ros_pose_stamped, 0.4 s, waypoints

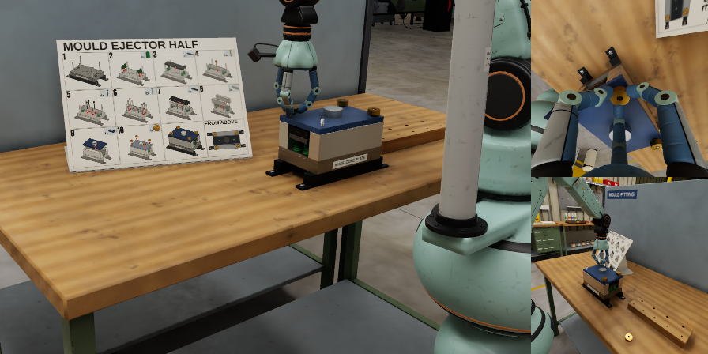R 449 83 1048, 0 1 -100, 48 -88 -1, 19, tips 0 -18 144, 17 9 145, -14 7 143. Base. Camera -540 974 1380, 72 -60 -35, -63 -78 4
pose: {position: {x: 0.4493, y: 0.0835, z: 1.0477}, orientation: {x: -0.969, y: -0.245, z: 0.001, w: 0.004}}
gripper: {position: 0.0194}
thumb: {thumb_x: 0.0000, thumb_y: -0.0179, thumb_z: 0.1441}
index: {index_x: 0.0171, index_y: 0.0086, index_z: 0.1445}
middle: {middle_x: -0.0142, middle_y: 0.0074, middle_z: 0.1433}
base: {forward: 0.0000, left: 0.0000, turn_left: 0.000}

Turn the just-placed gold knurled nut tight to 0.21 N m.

pose: {position: {x: 0.4501, y: 0.0848, z: 1.0486}, orientation: {x: -0.974, y: 0.225, z: 0.005, w: 0.002}}
gripper: {position: 0.0045}
thumb: {thumb_x: 0.0000, thumb_y: 0.0054, thumb_z: 0.1300}
index: {index_x: -0.0147, index_y: -0.0092, index_z: 0.1195}
middle: {middle_x: 0.0137, middle_y: -0.0066, middle_z: 0.1223}
